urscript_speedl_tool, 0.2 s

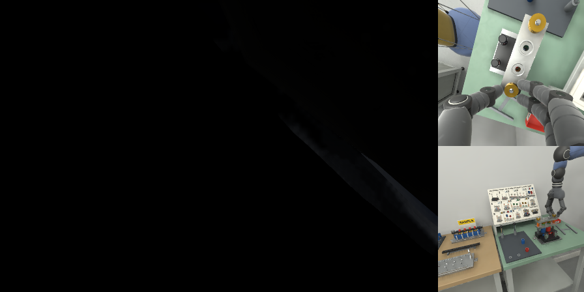R -27 413 436, -1 100 1, 78 0 63, 26, tips 0 -27 177, 15 21 178, -15 22 177. Camera 1435, -1 53 85, 100 2 0

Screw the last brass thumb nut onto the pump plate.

speedl(in_tool([0.002, 0.003, -0.004, -0.01, -0.01, -0.38]), a=5)
rq_move(208)
set_thumb([0.000, 0.005, 0.000])
set_index([0.000, 0.007, 0.000])
set_middle([0.000, 0.005, 0.003])
